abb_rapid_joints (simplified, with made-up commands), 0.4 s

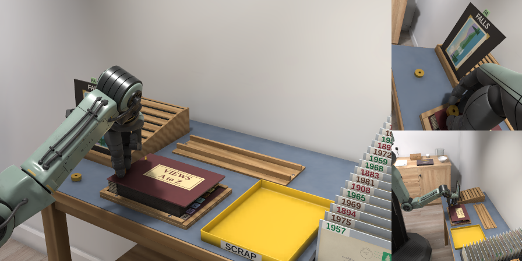R joints -33 8 116 28 -97 -40, 407 339 68, -1 0 -100, 11 99 0, 17, tips 19 38 148, 32 75 150, 7 73 149, -13 52 67. Torso joints 625. Base. Camera 394 -822 666, 14 90 -41, 99 -17 -2
MoveAbsJ [-32.7,7.6,115.8,28.4,-97.3,-40.2], v10, fine, tool0;
g_MoveTo 17.0;
Set_thumb [18.9,38.4,147.8];
Set_index [32.0,75.5,149.6];
Set_middle [6.5,73.5,149.1];
Set_ring [-13.5,51.7,67.2];
Set_torso [625.2];
Set_base [0.0,0.0,0.0];

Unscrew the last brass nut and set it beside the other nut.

MoveAbsJ [-41.9,1.1,123.7,4.7,-87.9,-5.7], v300, fine, tool0;
g_MoveTo 37.3;
Set_thumb [19.1,28.7,147.9];
Set_index [30.7,84.0,149.7];
Set_middle [7.5,83.8,150.3];
Set_ring [-13.4,50.1,74.3];
Set_base [-0.1,0.0,0.0];
